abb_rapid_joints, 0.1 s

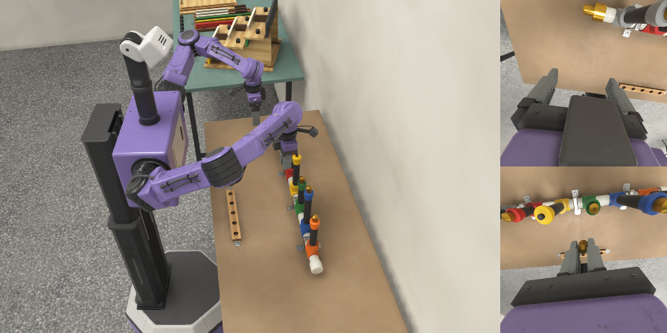R joints 125 17 65 89 95 96 19, 493 -30 1064, -1 -1 -100, 23 -97 0, 18. L joints 154 78 35 130 -41 -109 89, 380 305 1019, 0 0 -100, 14 -99 0, 94. Torso joints 748. Base. Camera 428 -1179 2146, -4 72 -69, 100 1 -4
T_ROB_R: MoveAbsJ [124.6,17.4,65.4,88.7,94.7,96.4,18.6], vmax, fine, tool0;
T_ROB_R: g_MoveTo 17.9;
T_ROB_L: MoveAbsJ [154.0,77.7,35.1,129.6,-41.2,-108.5,88.7], vmax, fine, tool0;
T_ROB_L: g_MoveTo 93.5;
Set_torso [748.4];
Set_base [0.0,0.0,0.0];

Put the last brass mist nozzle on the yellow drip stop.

T_ROB_R: MoveAbsJ [122.7,4.5,66.4,70.0,96.0,101.7,15.6], vmax, fine, tool0;
T_ROB_R: g_MoveTo 0.0;
T_ROB_L: MoveAbsJ [154.1,77.8,35.1,129.7,-41.2,-108.6,88.7], vmax, fine, tool0;
